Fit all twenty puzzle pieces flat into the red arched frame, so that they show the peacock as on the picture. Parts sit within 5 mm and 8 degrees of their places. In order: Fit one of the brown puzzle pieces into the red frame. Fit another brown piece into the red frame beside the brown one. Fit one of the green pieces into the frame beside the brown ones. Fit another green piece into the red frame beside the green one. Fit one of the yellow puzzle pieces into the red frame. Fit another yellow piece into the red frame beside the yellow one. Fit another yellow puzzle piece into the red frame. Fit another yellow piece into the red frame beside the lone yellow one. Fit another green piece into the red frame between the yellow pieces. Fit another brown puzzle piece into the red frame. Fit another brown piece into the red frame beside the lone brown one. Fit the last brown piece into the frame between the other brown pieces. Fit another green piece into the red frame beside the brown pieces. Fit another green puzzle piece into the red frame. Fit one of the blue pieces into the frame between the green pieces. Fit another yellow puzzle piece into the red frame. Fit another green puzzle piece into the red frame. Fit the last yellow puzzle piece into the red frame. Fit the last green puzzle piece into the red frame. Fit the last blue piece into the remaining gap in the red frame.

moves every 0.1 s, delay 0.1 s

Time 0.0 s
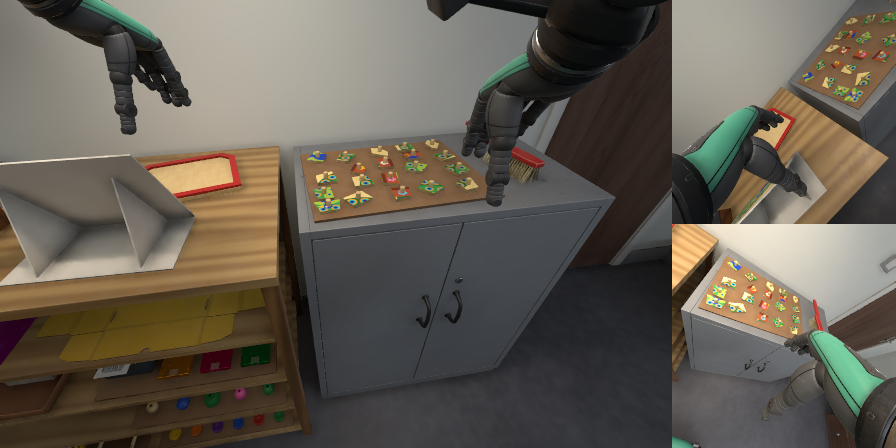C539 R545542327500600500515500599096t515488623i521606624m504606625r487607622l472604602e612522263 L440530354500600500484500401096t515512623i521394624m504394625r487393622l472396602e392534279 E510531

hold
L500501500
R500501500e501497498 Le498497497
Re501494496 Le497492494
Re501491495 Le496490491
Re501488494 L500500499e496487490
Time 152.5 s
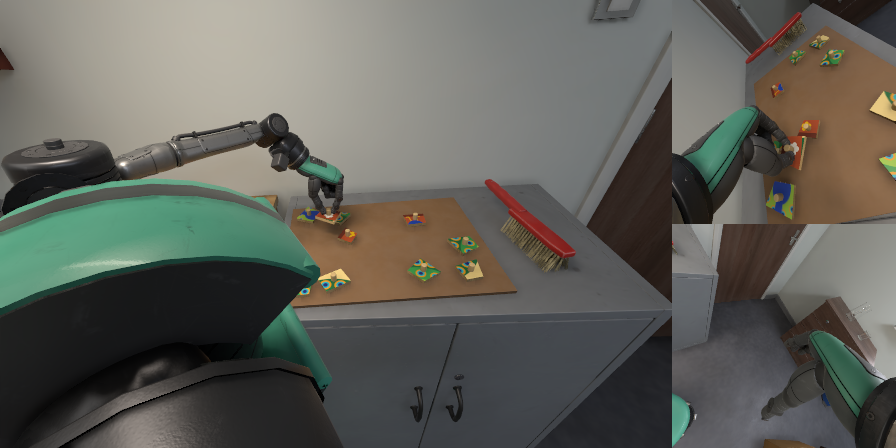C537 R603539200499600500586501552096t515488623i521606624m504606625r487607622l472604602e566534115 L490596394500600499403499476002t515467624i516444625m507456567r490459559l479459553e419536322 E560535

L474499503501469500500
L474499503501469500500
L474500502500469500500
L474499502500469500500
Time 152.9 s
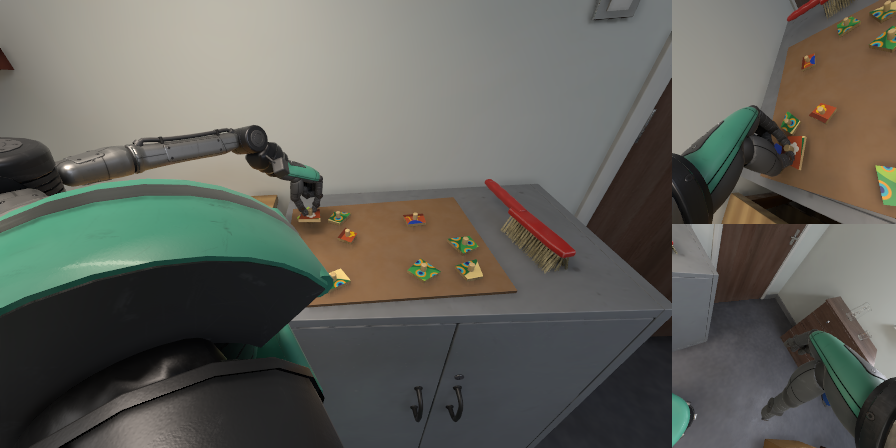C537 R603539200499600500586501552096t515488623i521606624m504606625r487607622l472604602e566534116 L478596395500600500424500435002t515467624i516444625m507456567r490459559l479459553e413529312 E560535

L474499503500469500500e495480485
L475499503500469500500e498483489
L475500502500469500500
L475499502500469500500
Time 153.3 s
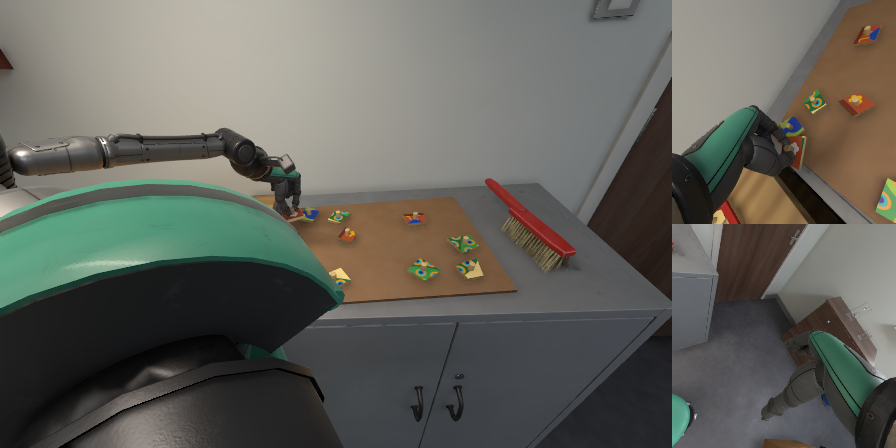C537 R602539200499600500586501552096t515488623i521606624m504606625r487607622l472604602e566533116 L467596396500600500462500408002t515467624i516444625m507456567r490459559l479459553e411521307 E560535

L474499502500469500500
L474500503500469500500
L474500503500469500500e499502499
L474500503500469500500
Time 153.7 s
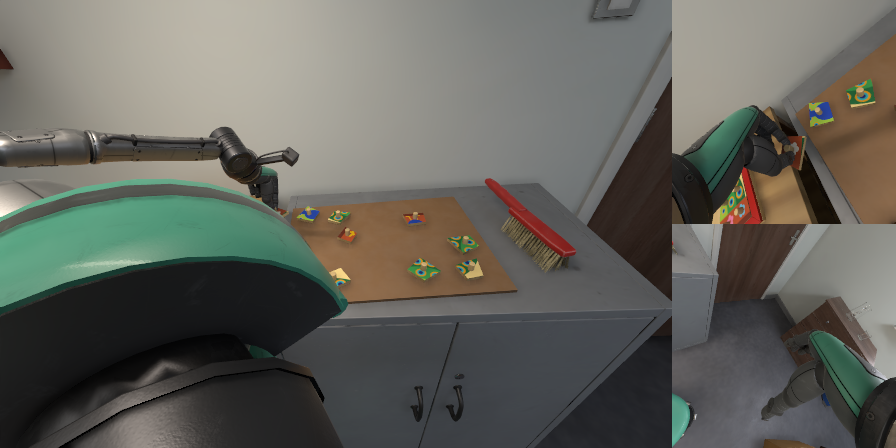C537 R602539200499600500586501552096t515488623i521606624m504606625r487607622l472604602e566534116 L455595397500600500507500400002t515467624i516444625m507456567r490459559l479459553e411518305 E560535

L474500503500468500500
L474500502500468501500
L474500502500469501500t502494499r500499500
L474500502499469500500
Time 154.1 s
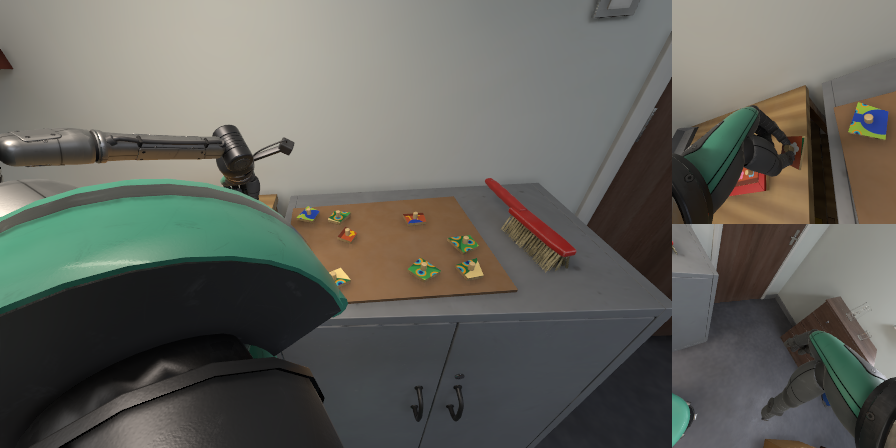C537 R602538200499600500586501552096t515488623i521606624m504606625r487607622l472604602e566533116 L444595398500600500552500415002t515467624i516444625m507456567r490459559l479459553e412519308 E560535

L474500502499469500500
L474500503500469500500
L475500503500469500500e506508514
L475500502499469500500
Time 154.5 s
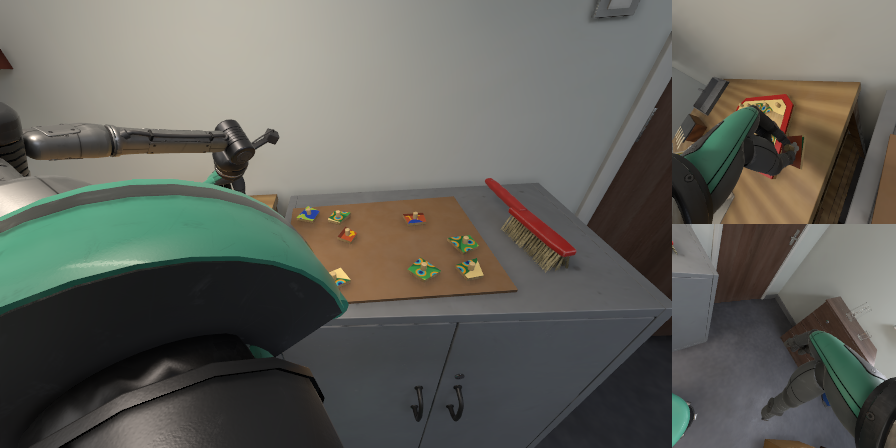C537 R602539200499600500586501552096t515488623i521606624m504606625r487607622l472604602e566534116 L432595399501600501585500448002t516467624i516444626m507456567r490458559l479459553e414521313 E560535

L474500502499469500500
L474500502500469501500
L475500502500469501500
L475500502500469500500
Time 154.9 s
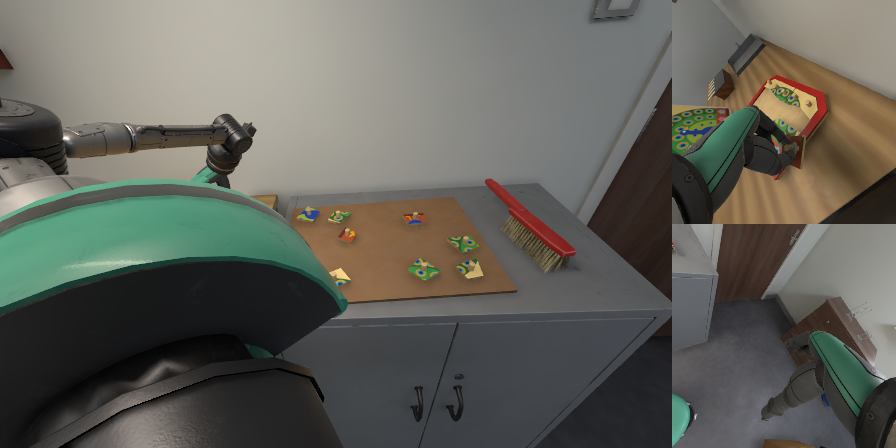C537 R603539200499600500586501552096t515488623i521606624m504606625r487607622l472604602e566534116 L421596400500600500600500492002t516467624i516444626m507456567r490458559l479459553e418524320 E560535

L474500503500470500500
L474500503500471500500
L478500502499475500500
L483499501499480500500t500494498
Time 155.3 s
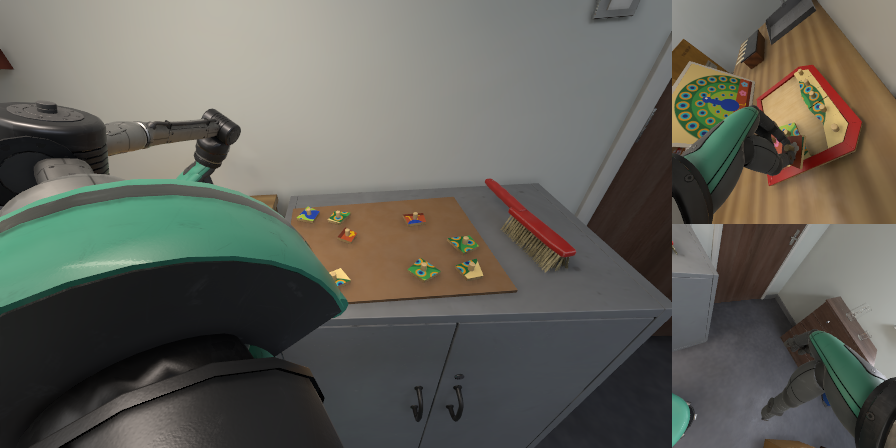C537 R603539200499600500586501552096t515488623i521606624m504606625r487607622l472604602e566534115 L410596401501600500594499535002t516467624i516444626m507456567r490458559l479459553e424528327 E560535

L488499501500485501500
L492500500500490501500
L496500500500495501500
hold
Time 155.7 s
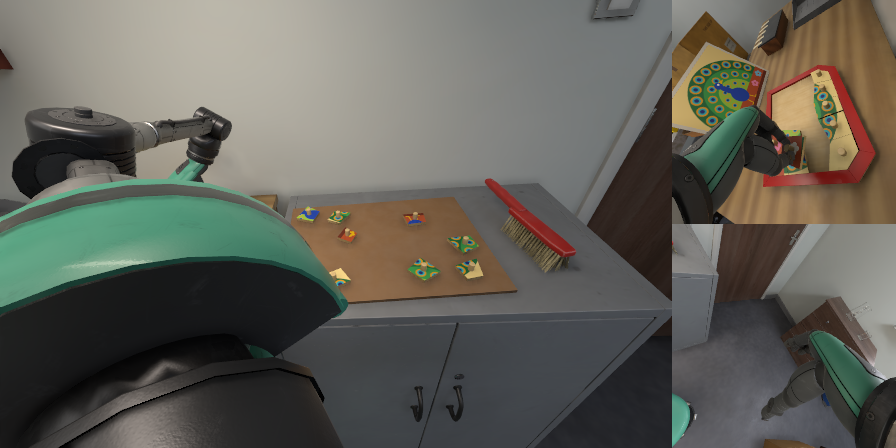C537 R603539200499600500586501552096t515488623i521606624m504606625r487607622l472604602e566534115 L406596401500600500587500550002t516467624i516444626m507456567r490458559l479459553e427530330 E560535

hold
B499500501
B494501511
B485502529
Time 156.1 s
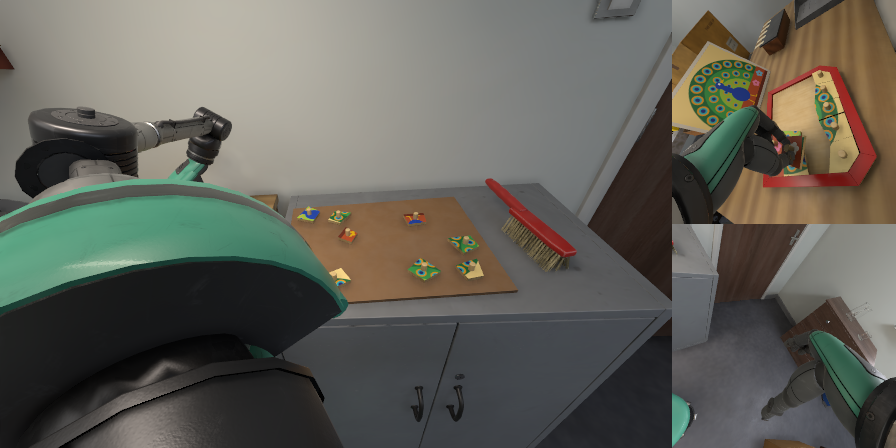C537 R602539200499600500586501552096t515488623i521606624m504606625r487607622l472604602e565533115 L406596401499600500587501550002t516467624i516444626m507456567r490458559l479459553e426530330 E560535

B478502543
B475502549
L496499498501500499500 B477502545
B484501531
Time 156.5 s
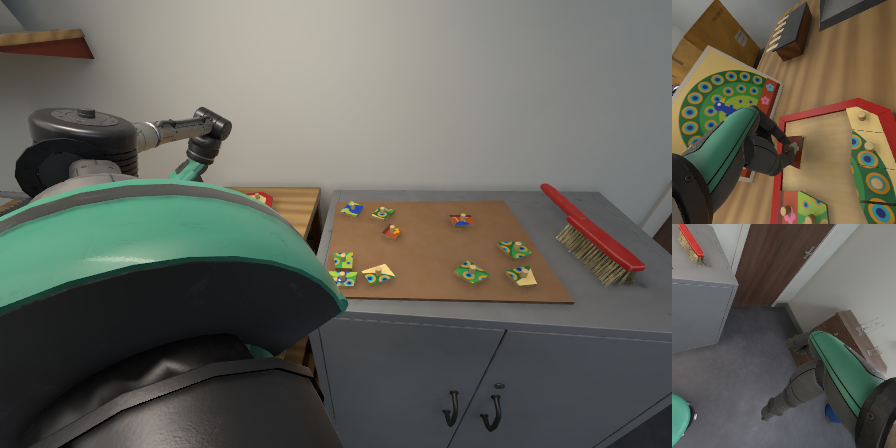C537 R603538200500600500586500552096t515488623i521606624m504606625r487607622l472604602e568534116 L407596401500600500587500550002t516467624i516444626m507456567r490458559l479459553e428530330 E560535

L505499501500500500500
hold
hold
hold
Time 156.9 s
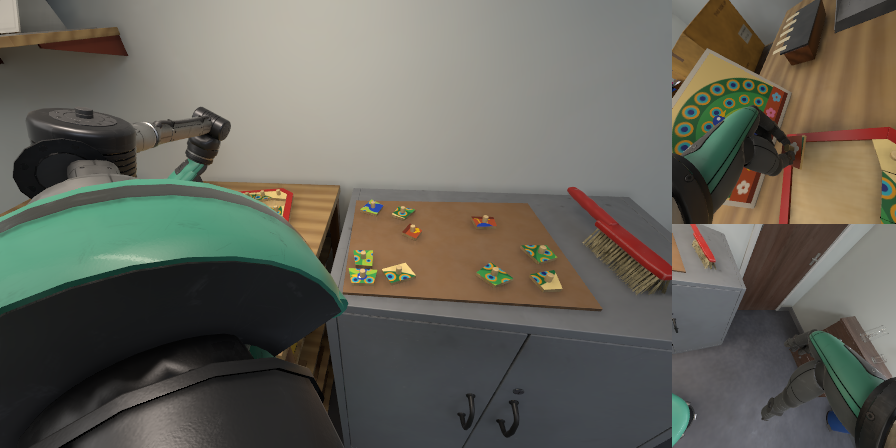C537 R602539200499600500586501552096t515488623i521606624m504606625r487607622l472604602e565534115 L406595401500600500587500550002t516467624i516444626m507456566r490458559l479459553e426530330 E560535

hold
hold
hold
hold
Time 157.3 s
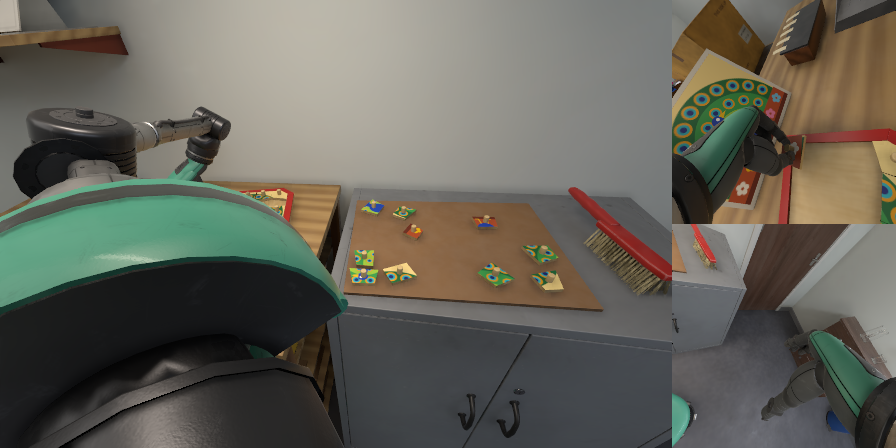C537 R603539200499600500586501552096t515488623i521606624m504606625r487607622l472604602e567534116 L407596401500600500587499550002t516467624i516444626m507456566r490458559l479459553e427530330 E560535

hold
hold
hold
hold
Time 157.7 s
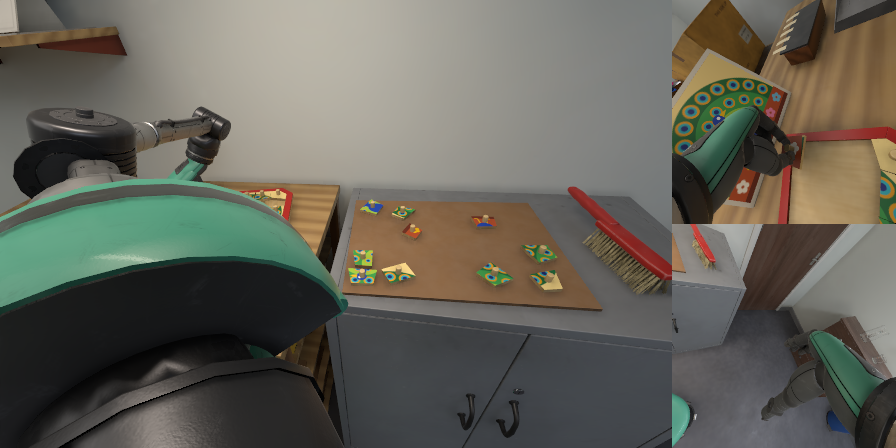C537 R603539200499600500586501552096t515488623i521606624m504606625r487607622l472604602e566534116 L406596401500600500587500550002t516467624i516444626m507456566r490458559l479459553e427530330 E560535

hold
hold
hold
L501503500499501501500
L503507500499501502500
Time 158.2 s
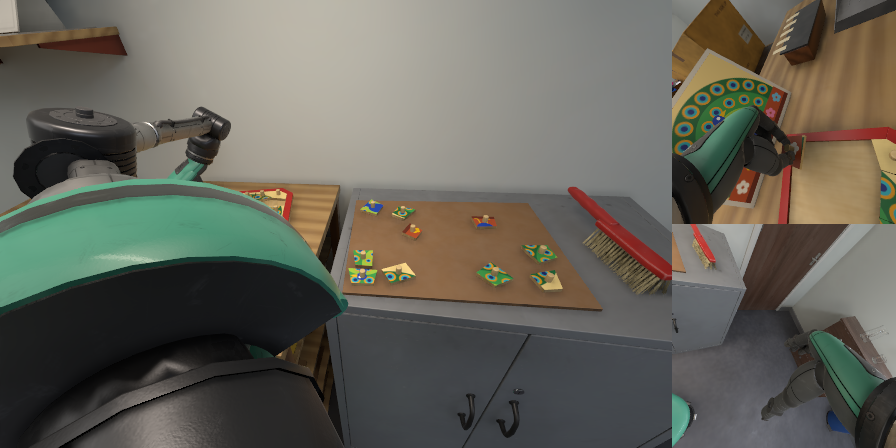C537 R602539200499600500586501552096t515488623i521606624m504606625r487607622l472604602e566534116 L406596401500600500587500550002t516467624i516444626m507456566r490458559l479459553e427530330 E560535

L503509500
L501510500500500501500
L500510500
L500509500
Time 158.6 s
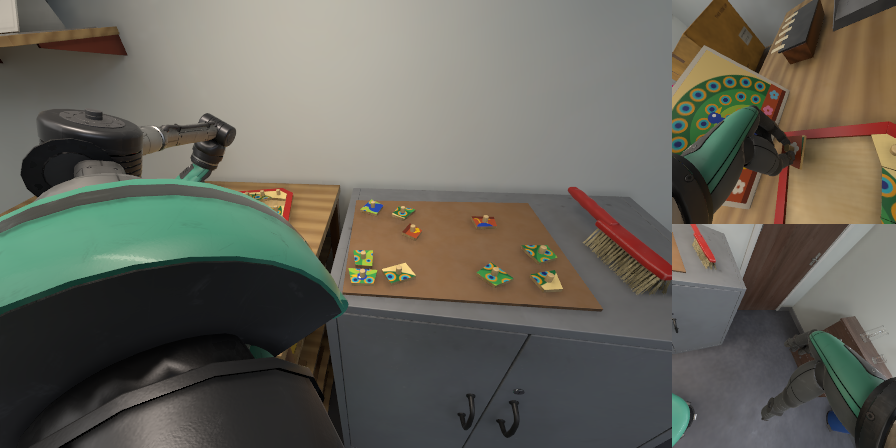C537 R603539200499600500586501552096t515488623i521606624m504606625r487607622l472604602e566534115 L407600401498600499587502549002t516467624i516444626m507456566r490458559l479459553e428531331 E560535

L500507500
L500506500
L500505499
L499505499
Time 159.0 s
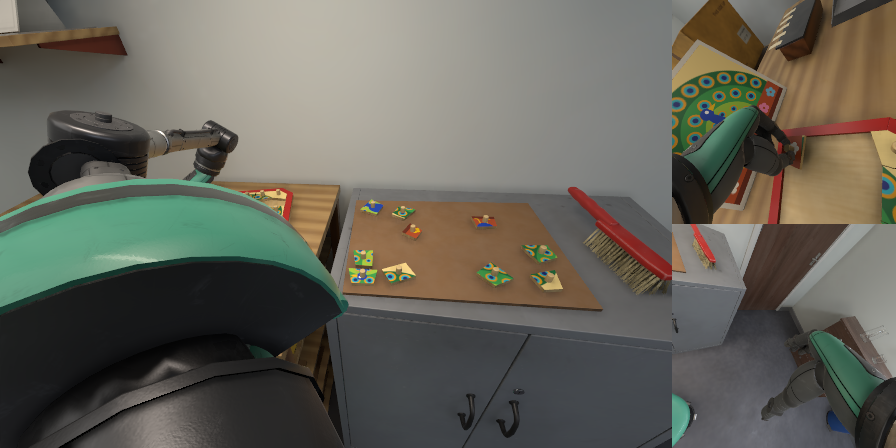C537 R603539200499600500586501552096t515488623i521606624m504606625r487607622l472604602e566534116 L407603401498600499587502549002t516467624i516444626m507456566r490458559l479459553e429532332 E560535

L498504498
L498503498
L498502499
L499502499
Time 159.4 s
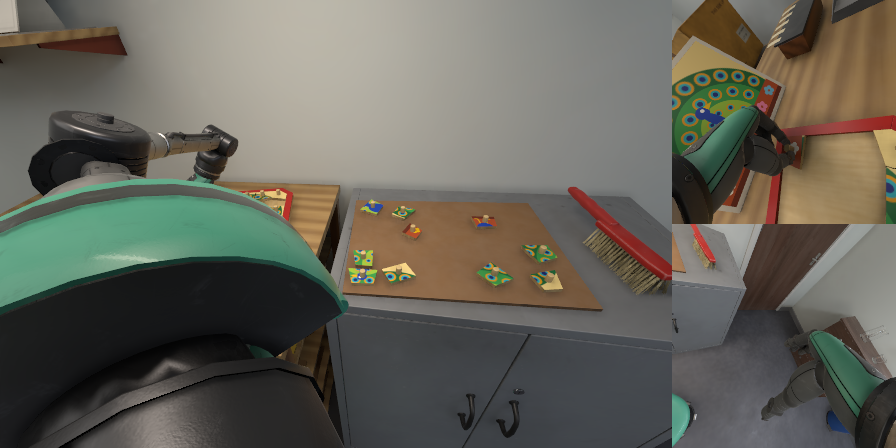C537 R603539200499600500586501552096t515488623i521606624m504606625r487607622l472604602e566534116 L407605401498600499587502549002t516467624i516444626m507456566r490458559l479459553e429532332 E560535

hold
L500501500
Lt499494499
hold
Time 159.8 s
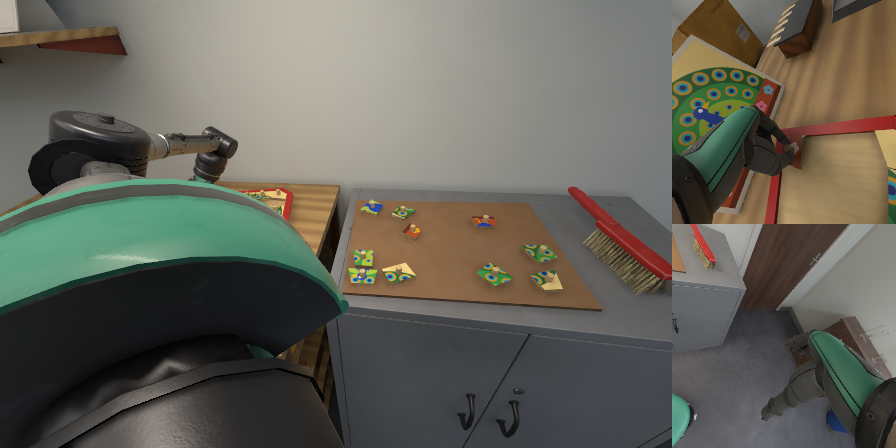C537 R603539200499600500586501552096t515488623i521606624m504606625r487607622l472604602e566534116 L406606400498600499587502549002t516467624i516444626m507456566r490458559l479459553e429532332 E560535

hold
Lt500497499i500503499
Lt501500500i500501500
Lt500501500i500499500
Lt500502500i500499500
Lt500503500i500498500
Lt500503500i500497500
Lt500509500i499490500m500500502r500500502l500500502
Lt500510500m500501505r500501505l500501504
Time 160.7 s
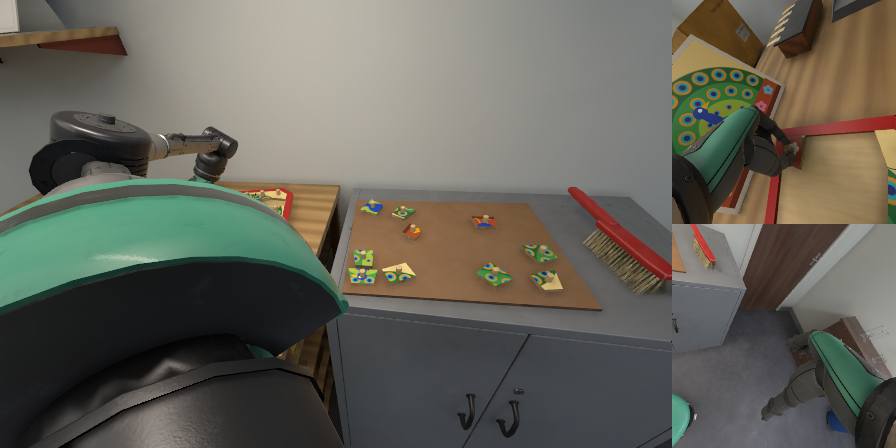C537 R603539200499600500586501552096t515488623i521606624m504606625r487607622l472604602e566534116 L406606401498600499587502549007t515470624i516440626m507456567r490458559l479459553e429532332 E560535

Lt500509500
Lt500506500m499500505r500502503l501501503
Lm499500502r500500502l500500502
Lm500500502r500500502
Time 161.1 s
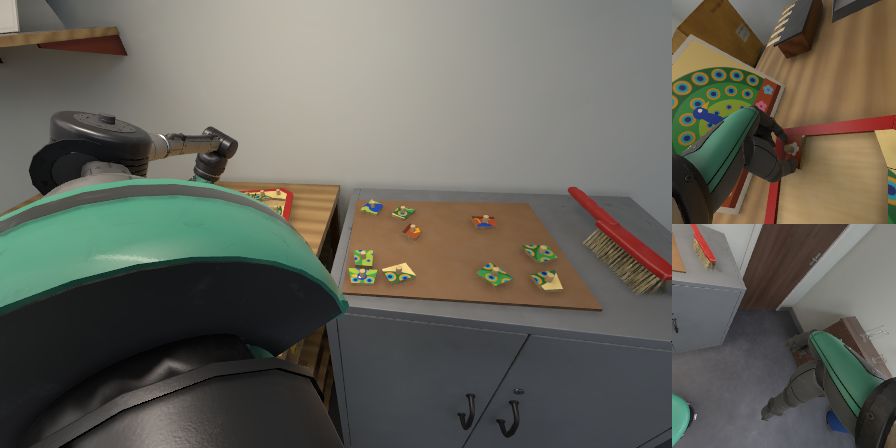C537 R603539200499600500586501552096t515488623i521606624m504606625r487607622l472604602e566534116 L406606401498600499587502549020t515479624i515432626m506457573r490460564l479461558e429532332 E560535

L500499500t500500499l500500501
Lt500499500m500500501
L500497500t500496500
L500494500t500495501
L500484499500501500500
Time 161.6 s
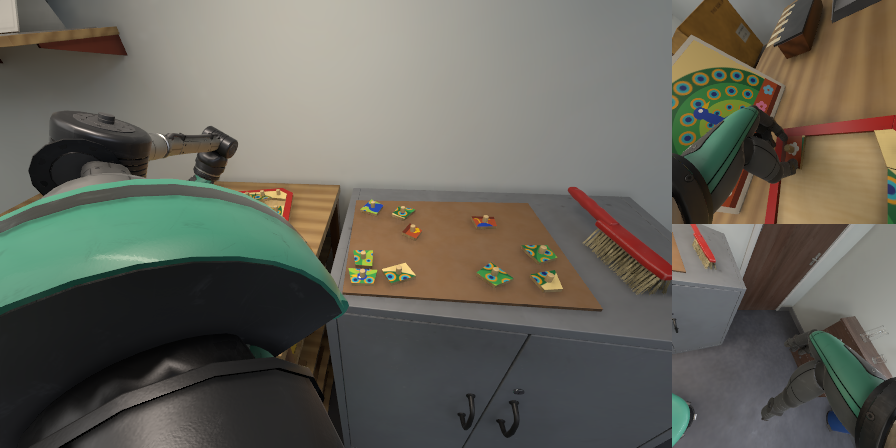C537 R603539200499600500586501552096t515488623i521606624m504606625r487607622l472604602e566534115 L407605401498600499587502549019t515478624i515432626m506457574r490460566l478461559e428531331 E560535

L502470499t500497500
L513467498500507499500
L531476496500516498500
L545487495500522499500
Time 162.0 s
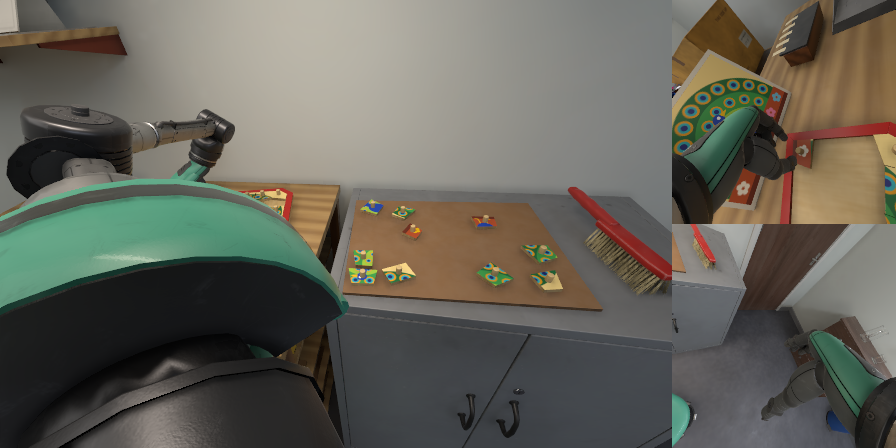C537 R603539200499600500586501552096t515488623i521606624m504606625r487607622l472604602e567534116 L411594400499600500591501542015t515474624i515432626m506457574r490460566l478461559e424527327 E560535

L551495495500525499500
L553500495499527499500
L553501494499527500500e497501497
L553500494500527500500
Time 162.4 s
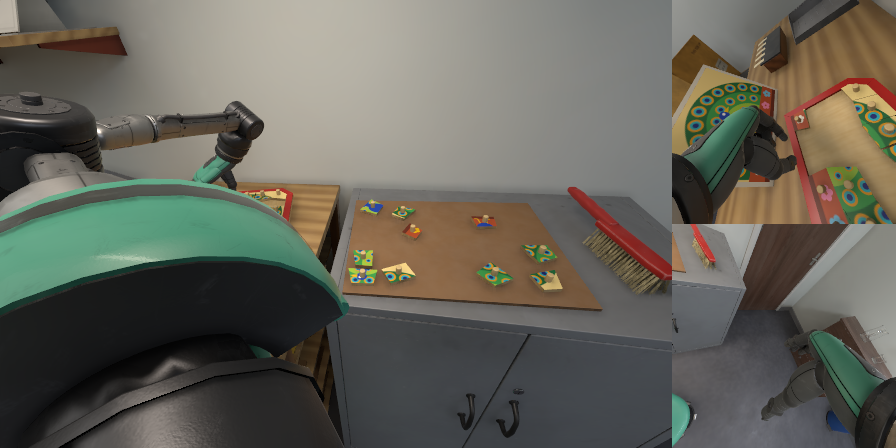C537 R602539200499600500586501552096t515488623i521606624m504606625r487607622l472604602e566534116 L433592398500600500600500505015t515474624i515432626m506457574r490460566l478461559e421525324 E560535

L553500494500527499500
L552500494500527499500
L553500494500526500500
L553500494500526500500
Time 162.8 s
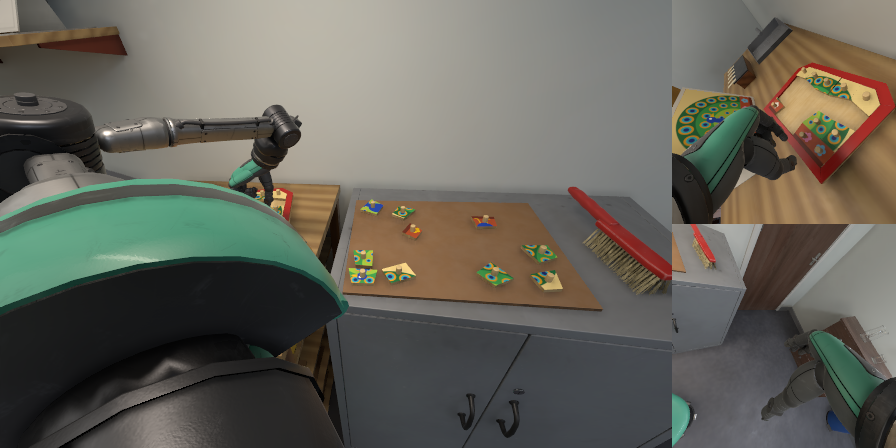C537 R602539200499600500586501552096t515488623i521606624m504606625r487607622l472604602e566534116 L456591395500600500593500464015t515474624i515432626m506457574r490460566l478461559e423525325 E560535

L553500494499527499500
L552501494499527499500
L552500495500527500500
L552500494500526500500
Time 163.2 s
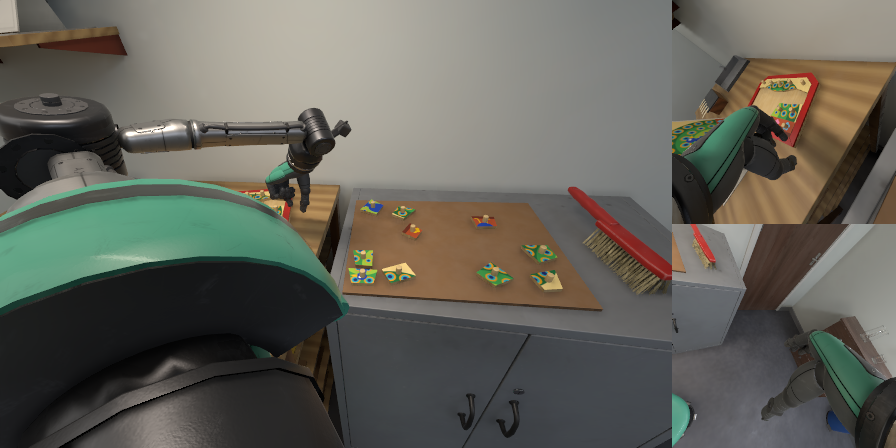C537 R602539200499600500586501552096t515488623i521606624m504606625r487607622l472604602e566534116 L479592392499600499572500430015t515474624i515432626m506457574r490460566l478461559e427527330 E560535

L552500494500526499500
L553500494500527499500
L553500494500527499500
L552500494500527500500
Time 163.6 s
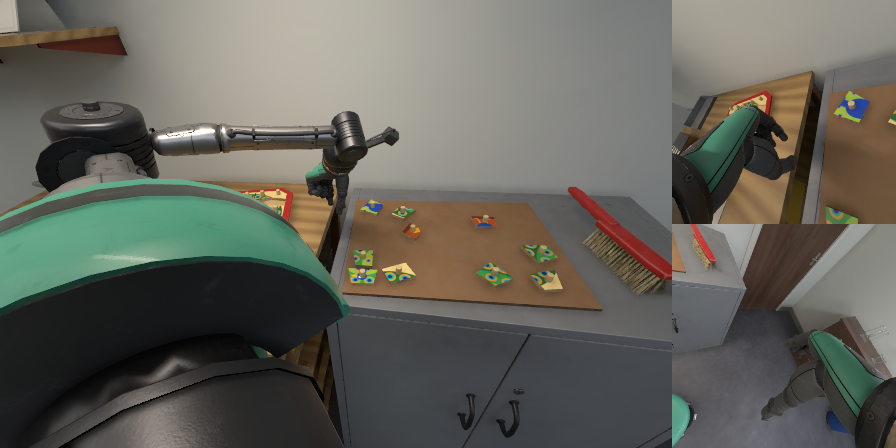C537 R602539200499600500586501552096t515488623i521606624m504606625r487607622l472604602e566534116 L502592390499600499538500408015t515474624i515432626m506457574r490460566l478461559e434531335 E560535

L552500495500527500500
L552500495500526499500
L552500494500526499500
L550503494500525499500
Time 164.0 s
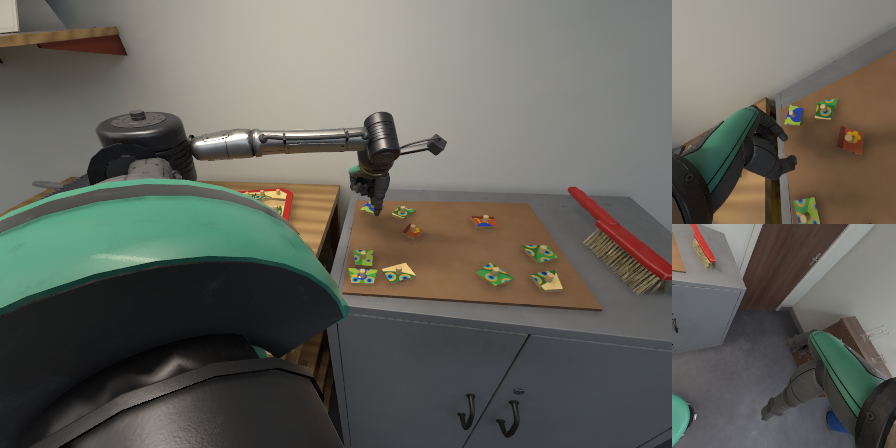C537 R602539200499600500586501552096t515488623i521606624m504606625r487607622l472604602e566534116 L525592387499600499499499400015t515474624i515432626m506457574r490460566l478461559e443536341 E560535

L545509495500523499500
L531514497501517499500
L514517499
L502516500
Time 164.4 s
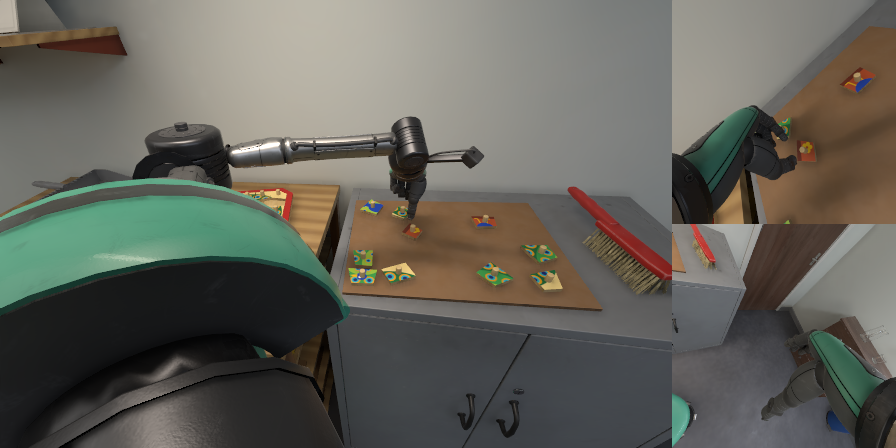C537 R602539200499600500586501552096t515488623i521606624m504606625r487607622l472604602e566534115 L542596385499600500469500405015t515474624i515432626m506457574r490460566l478461559e450541344 E560535

L499511500
L499507501500500500500
L499504500
L500502500
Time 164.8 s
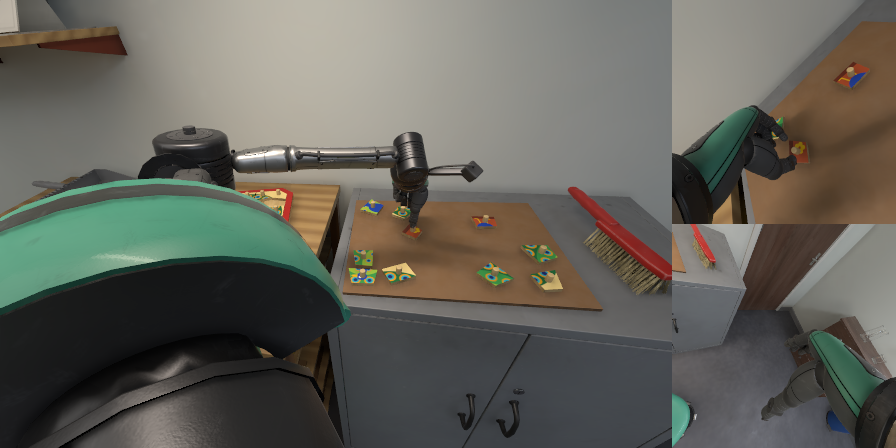C537 R603539200499600500586501552096t515488623i521606624m504606625r487607622l472604602e566534116 L542601386500600500469500405015t515474624i515432626m506457574r490460566l478461559e450541344 E560535

hold
hold
hold
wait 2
L499507500t499496500i500507500
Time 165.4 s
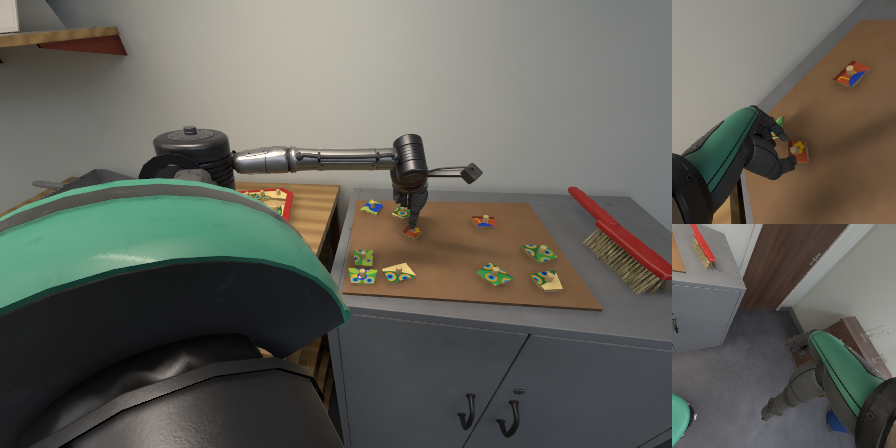C537 R602539200499600500586501552096t515488623i521606624m504606625r487607622l472604602e566534116 L542601385500600500469500405015t515474624i515432626m506457574r490460566l478461559e450542344 E560535

L499514501
L499514501t500496500i501507499
L499511500t500496500i501507499
Lt500496500i500506500
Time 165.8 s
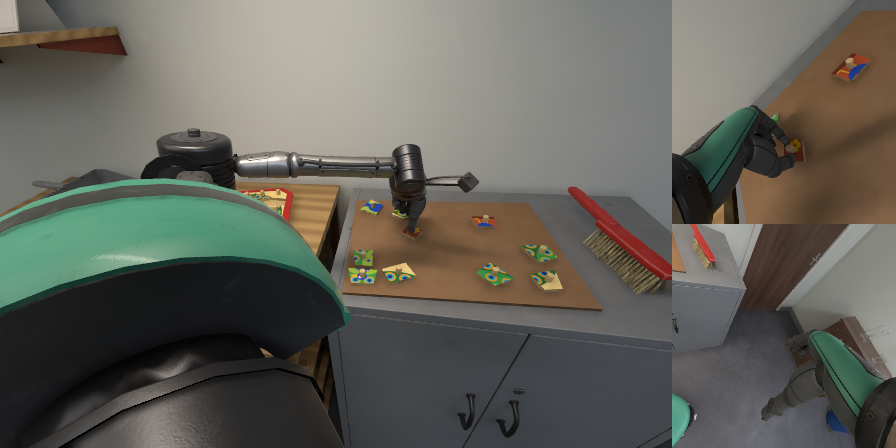C537 R602539200499600500586501552096t515488623i521606624m504606625r487607622l472604602e566534115 L542607386500600500469500405006t515469624i516440625m506457574r490460566l478461559e451543344 E560535

Lt500496500i500504500
L500501500t500495500i500499500
Lt500499499i500503499
Lt501495498i501507498m500500498r500500498l501500499
Li501508498m500500497r500500497l501500497
Lm500500497
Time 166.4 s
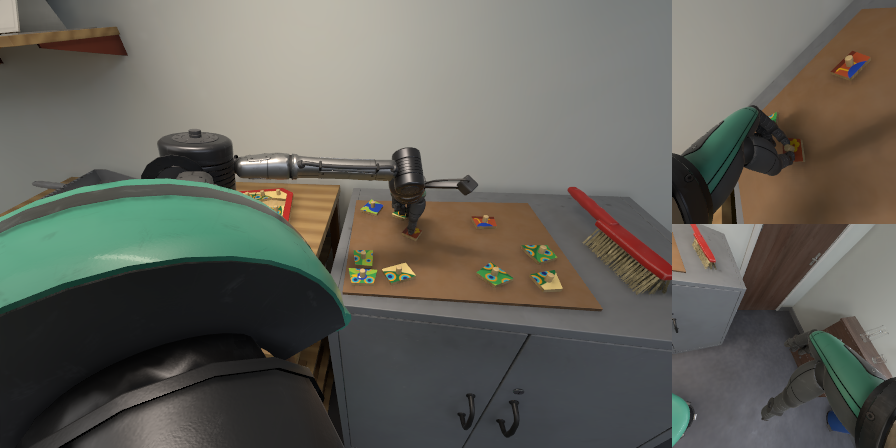C537 R602539200499600500586501552096t515488623i521606624m504606625r487607622l472604602e566534116 L542607386500600500469500405002t515467624i516444625m506457573r490460565l479461559e451543344 E560535

Lm500500497r500500497l500500498
L500499499t501494499i501505499m500500497r500500497l500500498
L500492499m500500497
L500482500
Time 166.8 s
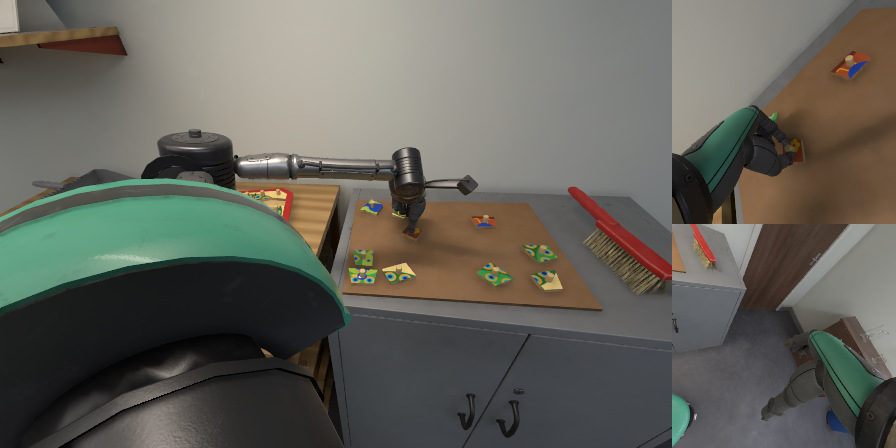C537 R602539200499600500586501552096t515488623i521606624m504606625r487607622l472604602e566534116 L542606385500600500469500405002t515467624i516444626m506456569r490460561l479461555e450542344 E560535

L496469501500498500500m500500498r500499498l500499499
L489462501500494500500
L472472503499485500500
L454488506499476500500
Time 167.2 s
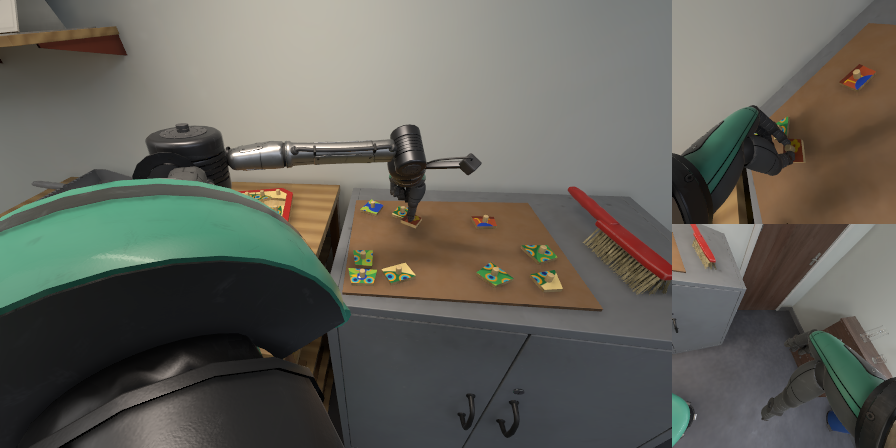C537 R602539200499600500586501552096t515488623i521606624m504606625r487607622l472604602e566534116 L538593386500600500476500403002t515467624i516444626m506456567r490459559l478460554e446538343 E560535

L446497507500472500500
L444499507500471500500e477489489
L444500507500470500500
L444500507500470500500
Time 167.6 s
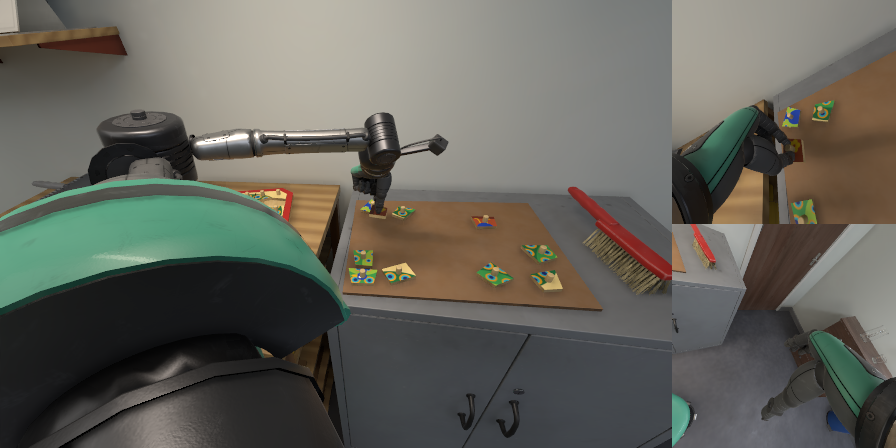C537 R603539200499600500586501552096t515488623i521606624m504606625r487607622l472604602e566534116 L515592389501600500518500402002t515467624i516444626m506456567r490459559l478460554e436533337 E560535

L444501507499470501500
L444500507499470501500
L444500507500470501500
L444500507500471501500
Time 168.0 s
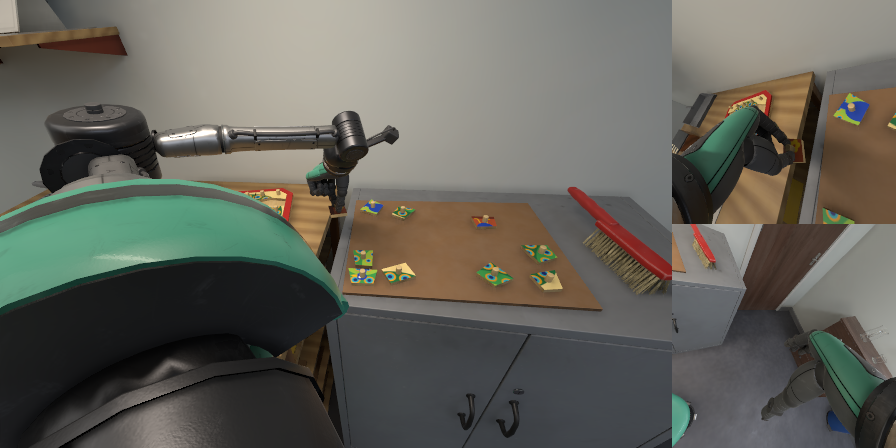C537 R603539200499600500586501552096t515488623i521606624m504606625r487607622l472604602e566534116 L491592392501600500559500419002t515467624i516444626m506456567r490459559l478460554e429528331 E560535

L444500507500471500500
L444500507500471500500
L445500507499470501500
L445500507499470501500
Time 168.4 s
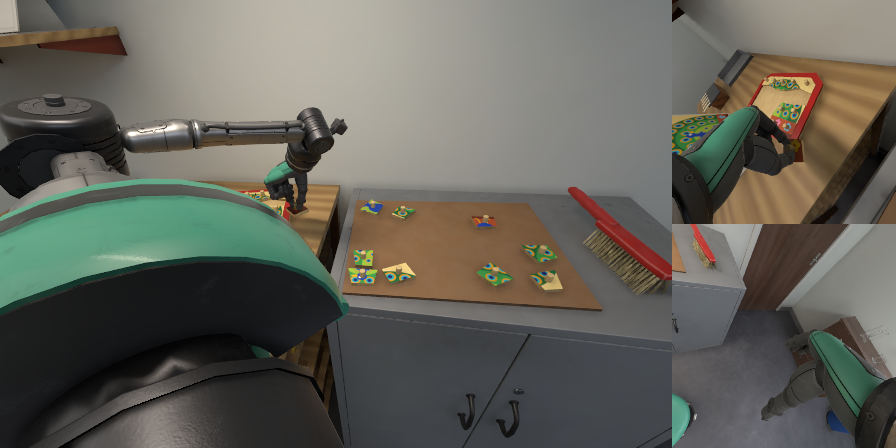C537 R603539200499600500586501552096t515488623i521606624m504606625r487607622l472604602e566534116 L466592395501600500588499452002t515467624i516444626m506456567r490459559l478460554e425525327 E560535

L445499507500471500500
L444499507500471500500e496501496
L445500506500471501500e498504499
L445500506500471501500
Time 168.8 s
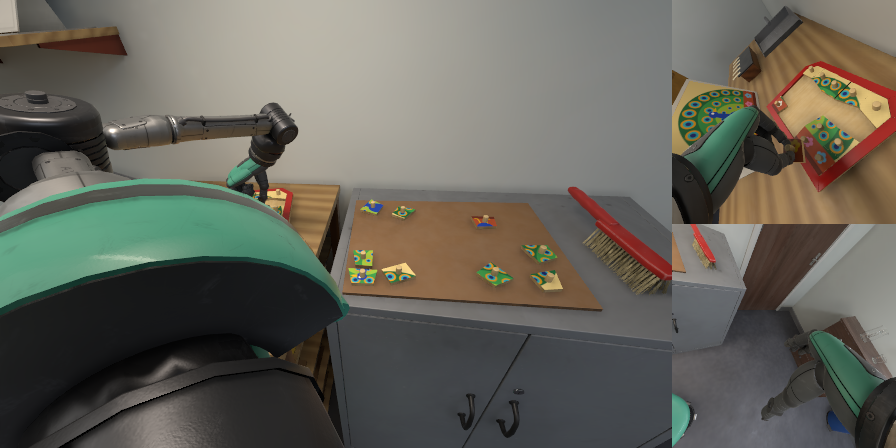C537 R602539200499600500586501552096t515488623i521606624m504606625r487607622l472604602e566533116 L442592398501600500600499495002t515467624i516444626m506456567r490459559l478460554e423525325 E560535

L446502507500472500500
L451506506500474500500
L469510504500483501500
L488514502500493501500
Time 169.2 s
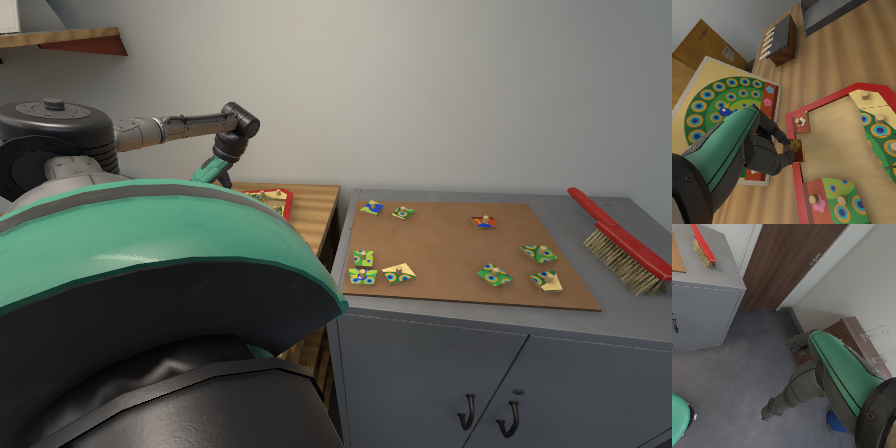C537 R603539200499600500586501552096t515488623i521606624m504606625r487607622l472604602e566534115 L420594400501600500594499535002t515467624i516444626m506456567r490459559l478460554e425528328 E560535

L497513501
L500508500
L501505500
L500503500
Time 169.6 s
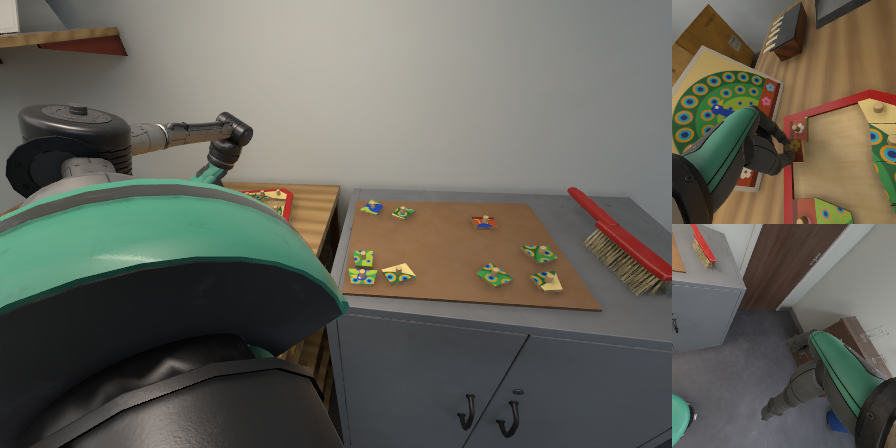C537 R603539200499600500586501552096t515488623i521606624m504606625r487607622l472604602e566534115 L418599401500600500593500538002t515467624i516444626m506456567r490459559l478460554e426529329 E560535

hold
L500500500
hold
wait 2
L500504500499500502500
